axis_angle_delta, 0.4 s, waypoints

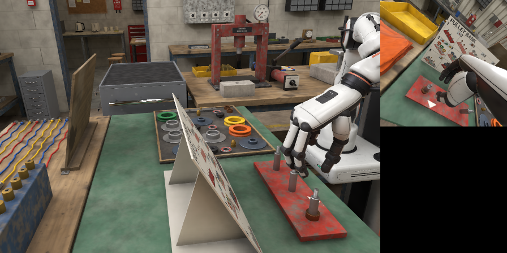R 485 524 145, 0 0 -100, 100 -3 0, 38, tips 21 37 176, 34 96 178, 9 97 178, -14 57 94, -30 56 84. Base. Camera 853 1091 501, -12 -92 -37, -99 14 -3

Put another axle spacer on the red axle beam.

position: -0.3 -15.0 0.1; rotation: -0.07 0.05 1.00 4.9; gripper: 3.8; thumb: 0.0 0.0 0.0; index: 0.0 0.0 0.0; middle: 0.0 0.0 0.0; ring: 0.0 0.0 0.0; little: 0.0 0.0 0.0
base: 0.0 0.0 0.0
